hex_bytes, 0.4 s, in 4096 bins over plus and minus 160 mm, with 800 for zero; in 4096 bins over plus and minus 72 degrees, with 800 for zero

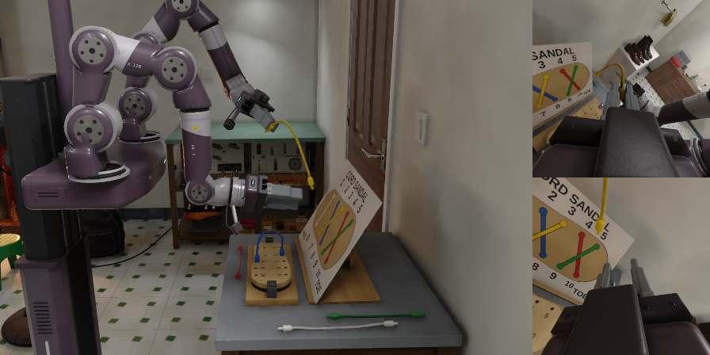R 64 361 1079, 98 16 9, 18 -75 -64, 34. L 8 212 1245, 44 36 -83, -71 -42 -56, 12. Base. Camera 1433, 0 27 96, 100 1 0

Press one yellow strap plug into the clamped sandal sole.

9248488EE957938834A35801800805800800800FFF800800800
